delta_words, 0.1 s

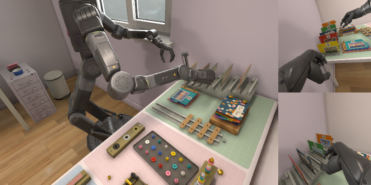R 346 488 749, 43 66 61, 90 -24 -37, 10, tips 15 29 124, 15 64 125, 6 44 74, -10 40 66, -22 39 60. L 170 528 1061, 5 93 -37, -94 18 30, 31, tips 15 -24 124, 21 -70 125, 4 -69 125, -12 -70 122, -28 -72 109. Base. Camera 644, -4 60 80, 100 7 0

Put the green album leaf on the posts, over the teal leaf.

R right 27 up 7 near 8 tipaway 11 cw 10 tipleft 2 close 1t500501500i500500500m500500500r500500499l501500499 L right 0i500500500m500500500l500500500 B500500500
